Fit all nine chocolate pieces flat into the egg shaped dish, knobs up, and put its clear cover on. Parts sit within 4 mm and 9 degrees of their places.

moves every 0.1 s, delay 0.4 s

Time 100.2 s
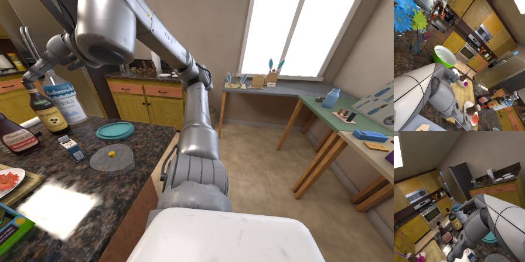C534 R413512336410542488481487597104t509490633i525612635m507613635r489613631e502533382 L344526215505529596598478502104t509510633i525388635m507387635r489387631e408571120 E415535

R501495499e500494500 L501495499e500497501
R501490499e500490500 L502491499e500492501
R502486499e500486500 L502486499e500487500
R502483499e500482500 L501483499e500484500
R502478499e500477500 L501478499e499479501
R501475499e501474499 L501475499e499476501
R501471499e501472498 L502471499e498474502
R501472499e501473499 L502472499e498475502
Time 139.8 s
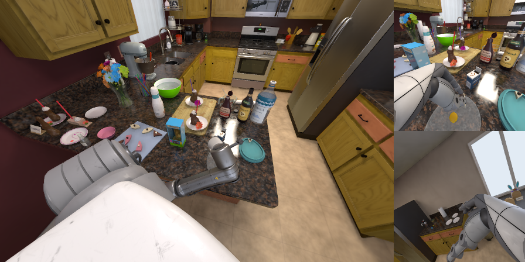C545 R639507234547542578588487454104t509490633i525612635m507613635r489613631e620529136 L539643363546583531555501416001t516463634i517439636m507452575r489456566e456645300 E543545

L541508538500508499500e526484528
L539510538500508499500e525483526
L536512536500507499500e524484524
L532513533500507499500e521484521
L524514525500506499500e515488516
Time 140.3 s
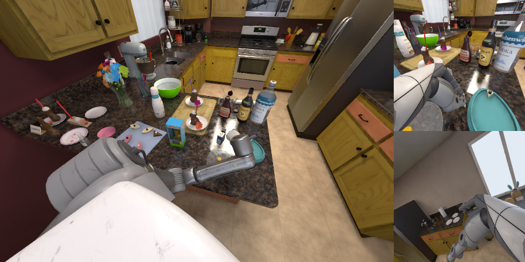C545 R639508234547542578588487454104t509490633i525612635m507613635r489613631e620529135 L565647377549584524543501410001t516463634i517439636m507452575r489456566e473640313 E543545

L514514517500505499500
L506512510
L501510505
hold
L498502500
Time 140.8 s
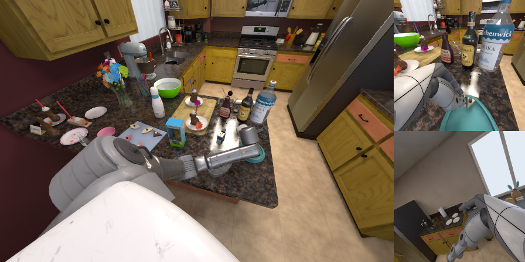C545 R639508234547542578588487454104t509490633i525612635m507613635r489613631e620529135 L583653392552584518532500405001t516463634i517439636m507452575r489456566e485632324 E543545

hold
hold
hold
hold
hold
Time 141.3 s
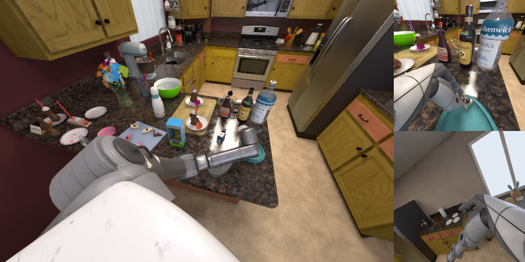C545 R639507234547542578588487454104t509490633i525612635m507613635r489613631e620529135 L584657394553583517531500405001t516463634i517439636m507452575r489456566e486631325 E543545

L498498500
hold
L498499501
hold
L498499500
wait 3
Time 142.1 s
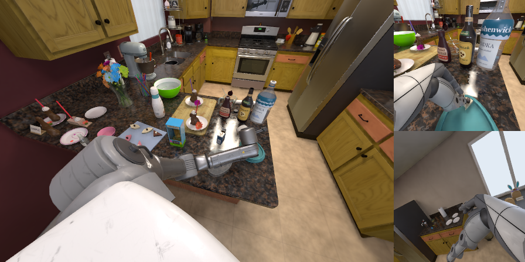C545 R639507234547542578588487454104t509490633i525612635m507613635r489613631e620529135 L584657394553583517531500405001t516463634i517439636m507452575r489456566e486631325 E543545

hold
L499500500500503500500
L499501500499506500500
L498502499499506500500
L498502499
L498505500
L498509500
L498511499
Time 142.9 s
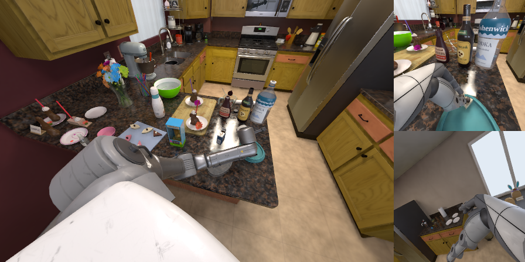C545 R639507234547542578588487454104t509490633i525612635m507613635r489613631e620529135 L584657394553584514526499403001t516463634i517439636m507452575r489456566e485631326 E543545

L499510500
L499507501500500500500
L500504503
L500502503500499500500
L500500503
